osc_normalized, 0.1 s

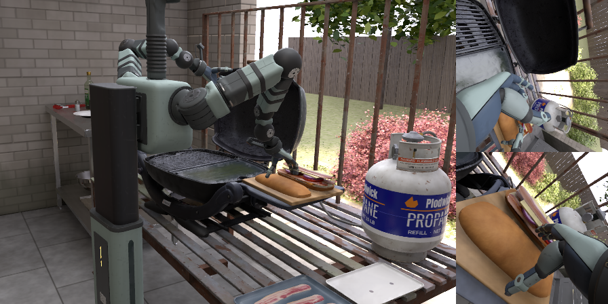R 457 -197 318, 0 0 -100, 100 -10 0, 81, tips 13 -23 96, 17 99 98, 3 99 100, -10 100 96. L 466 116 658, 68 -73 1, -48 -43 77, 39, tips 12 -4 104, 13 -74 105, 6 -37 62, -8 -34 55. Base. Camera -675 -1244 772, 62 75 -24, 77 -64 2

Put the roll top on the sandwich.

[0.000, 0.000, 0.000, 0.000, 0.000, 0.000, -1.00, 0.000, 0.040, 0.023, 0.000, -0.022, 0.011, 0.000, -0.017, 0.006, 0.000, 0.000, 0.000, 0.000, 0.000, 0.000, 0.000, 0.000, 0.000, 0.03, 0.000, 0.000, 0.000, 0.000, 0.000, 0.000, 0.000, 0.000, 0.000, 0.000, 0.000, 0.000, 0.000, 0.000, 0.000]
